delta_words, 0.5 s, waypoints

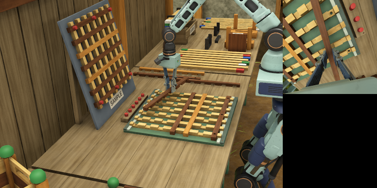R 106 790 1762, 1 100 0, -83 1 56, 21. Base. Camera 873, -2 42 91, 100 6 0

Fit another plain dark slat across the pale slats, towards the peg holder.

R left 46 down 14 near 78 ccw 14 close 10 B500500500
